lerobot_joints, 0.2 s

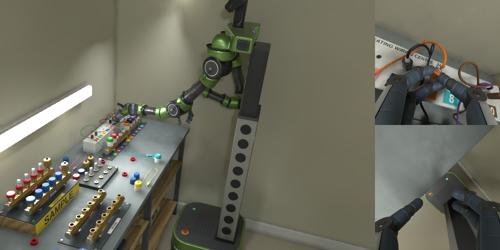R joints -9 -31 138 26 -75 140, 301 -138 143, 1 0 -100, -64 -77 0, 49, tips 0 -34 145, 12 33 146, -12 32 147. L joints -22 31 46 74 -22 53, 769 -69 103, 75 -7 -65, 16 -94 29, 0, tips 0 7 143, 12 -13 146, -12 6 140. Torso joints 704. Base. Camera -162 2007 1119, 18 -89 -41, -96 -24 10
{"right_j1.pos": -9.5, "right_j2.pos": -31.3, "right_j3.pos": 137.7, "right_j4.pos": 25.7, "right_j5.pos": -75.2, "right_j6.pos": 139.5, "right_grip.pos": 39, "right_thumb_x.pos": 0.0, "right_thumb_y.pos": -33.9, "right_thumb_z.pos": 145.4, "right_index_x.pos": 11.5, "right_index_y.pos": 32.7, "right_index_z.pos": 146.4, "right_middle_x.pos": -11.5, "right_middle_y.pos": 32.4, "right_middle_z.pos": 146.8, "left_j1.pos": -22.1, "left_j2.pos": 30.8, "left_j3.pos": 46.1, "left_j4.pos": 73.6, "left_j5.pos": -21.9, "left_j6.pos": 53.1, "left_grip.pos": 0, "left_thumb_x.pos": 0.0, "left_thumb_y.pos": 7.1, "left_thumb_z.pos": 143.4, "left_index_x.pos": 11.5, "left_index_y.pos": -12.5, "left_index_z.pos": 145.8, "left_middle_x.pos": -11.5, "left_middle_y.pos": 5.8, "left_middle_z.pos": 140.0, "t1.pos": 703.7, "forward.pos": 0.0, "left.pos": 0.0, "turn_left.pos": 0.0}

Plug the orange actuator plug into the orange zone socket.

{"right_j1.pos": -9.4, "right_j2.pos": -31.1, "right_j3.pos": 137.6, "right_j4.pos": 25.7, "right_j5.pos": -75.4, "right_j6.pos": 139.6, "right_grip.pos": 39, "right_thumb_x.pos": 0.0, "right_thumb_y.pos": -34.1, "right_thumb_z.pos": 145.4, "right_index_x.pos": 11.5, "right_index_y.pos": 33.0, "right_index_z.pos": 146.4, "right_middle_x.pos": -11.5, "right_middle_y.pos": 32.7, "right_middle_z.pos": 146.9, "left_j1.pos": -21.9, "left_j2.pos": 31.9, "left_j3.pos": 42.3, "left_j4.pos": 78.8, "left_j5.pos": -21.5, "left_j6.pos": 47.5, "left_grip.pos": 0, "left_thumb_x.pos": 0.0, "left_thumb_y.pos": -22.5, "left_thumb_z.pos": 124.2, "left_index_x.pos": 11.5, "left_index_y.pos": 23.2, "left_index_z.pos": 123.4, "left_middle_x.pos": -11.5, "left_middle_y.pos": 19.2, "left_middle_z.pos": 130.4, "t1.pos": 703.2, "forward.pos": 0.0, "left.pos": 0.0, "turn_left.pos": 0.0}
